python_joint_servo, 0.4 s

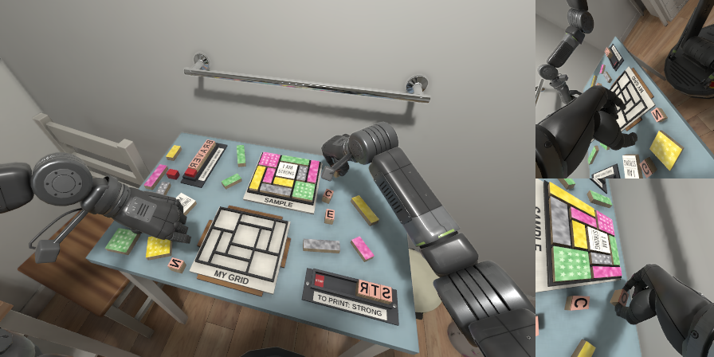R joints 54 6 -43 70 27 -66 -14, 636 -22 60, 23 -21 -95, 68 73 1, 13, tips 15 27 124, 15 67 125, 6 44 68, -10 40 60, -21 40 55. L joints 31 98 -47 132 107 -41 -70, 302 298 111, 27 7 -96, -2 100 7, 34, tips 14 -13 124, 15 -80 125, 6 -43 74, -10 -40 66, -21 -39 60. Torso joints 261. Base. Camera 103 24 588, 63 19 -75, 27 -96 -2
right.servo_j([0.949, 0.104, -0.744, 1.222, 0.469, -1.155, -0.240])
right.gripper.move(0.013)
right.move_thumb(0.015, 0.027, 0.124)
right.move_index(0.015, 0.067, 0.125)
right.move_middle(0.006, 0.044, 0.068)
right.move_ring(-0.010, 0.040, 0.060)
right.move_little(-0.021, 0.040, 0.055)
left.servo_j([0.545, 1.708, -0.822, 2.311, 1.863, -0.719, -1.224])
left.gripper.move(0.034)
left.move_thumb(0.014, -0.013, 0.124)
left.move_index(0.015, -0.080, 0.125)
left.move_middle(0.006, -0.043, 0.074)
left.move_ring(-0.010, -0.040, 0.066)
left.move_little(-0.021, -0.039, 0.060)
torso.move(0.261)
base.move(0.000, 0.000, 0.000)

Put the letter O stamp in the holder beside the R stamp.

right.servo_j([0.762, 0.255, -0.728, 1.707, 0.359, -1.296, 0.056])
right.gripper.move(0.000)
right.move_thumb(0.016, 0.043, 0.120)
right.move_index(0.017, 0.051, 0.120)
right.move_middle(0.007, 0.044, 0.064)
right.move_ring(-0.010, 0.040, 0.058)
right.move_little(-0.021, 0.040, 0.052)
left.servo_j([0.546, 1.709, -0.822, 2.312, 1.865, -0.719, -1.224])
left.move_little(-0.021, -0.039, 0.059)
